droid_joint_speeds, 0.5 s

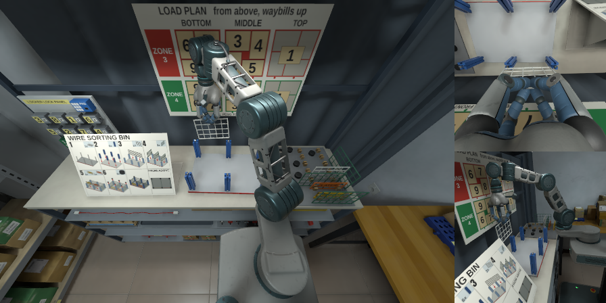R joints -3 -33 23 59 0 99 -8, 558 253 1139, -1 0 -100, 71 70 -1, 5, tips 0 -11 157, 12 0 156, 0 13 157, -13 0 157. Torso joints 584. Base. Camera 18 167 1552, 65 1 -76, 2 -100 0

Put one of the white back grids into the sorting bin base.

[-0.02, 0.00, 0.03, 0.00, -0.01, -0.03, 0.03, 1.00, 0.000, 0.000, 0.000, 0.000, 0.000, 0.000, 0.000, 0.000, 0.000, 0.000, 0.000, 0.000, 0.000, 0.000, 0.000, 0.000]
